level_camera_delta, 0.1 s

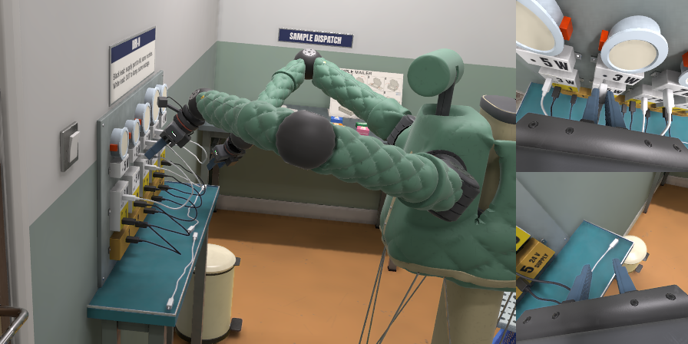R -94 702 2056, -45 71 54, 77 0 64, 37. L -254 529 1610, -68 73 4, 7 0 100, 12. Base. Camera 1591, 3 33 94, 100 -8 0

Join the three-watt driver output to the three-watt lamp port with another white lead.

R485528534500521501500 L488500502500500499488 B500500500
